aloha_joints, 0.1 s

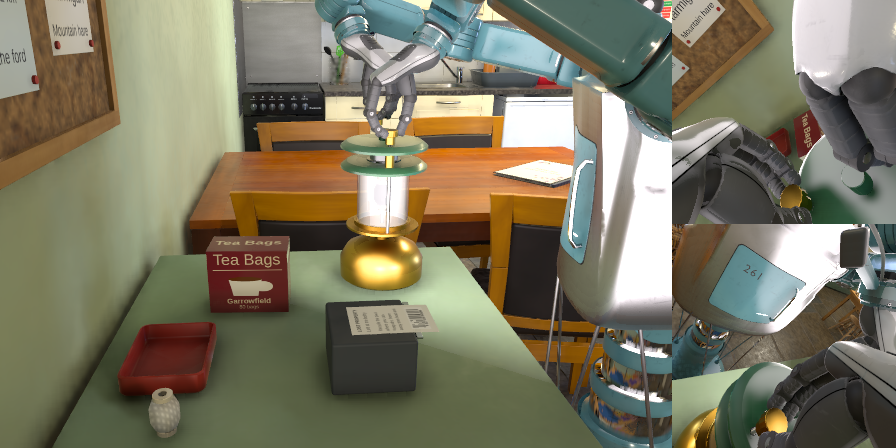R joints 110 17 -83 60 132 -106 -88, 490 -81 304, 1 -1 -100, -79 62 -2, 18, tips 15 30 124, 24 63 125, 6 63 125. L joints 131 8 -101 104 91 -100 127, 449 28 290, 0 0 -100, -81 -59 0, 20, tips 16 -29 125, 24 -64 126, 6 -64 125. Torso joints 275. Base. Camera 312 959 441, 23 -92 -32, -97 -24 0
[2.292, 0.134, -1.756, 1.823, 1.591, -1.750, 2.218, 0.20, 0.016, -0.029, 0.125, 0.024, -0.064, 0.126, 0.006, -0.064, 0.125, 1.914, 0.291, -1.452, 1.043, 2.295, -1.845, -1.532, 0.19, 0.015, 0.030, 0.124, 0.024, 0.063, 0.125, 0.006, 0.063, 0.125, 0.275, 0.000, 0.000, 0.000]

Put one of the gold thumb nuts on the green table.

[2.281, 0.285, -1.730, 1.988, 1.449, -1.563, 1.889, 0.24, 0.015, -0.027, 0.125, 0.024, -0.065, 0.126, 0.006, -0.067, 0.125, 1.936, 0.468, -1.485, 1.302, 2.288, -1.538, -1.144, 0.03, 0.017, 0.041, 0.121, 0.023, 0.057, 0.123, 0.006, 0.059, 0.123, 0.275, 0.000, 0.000, 0.000]
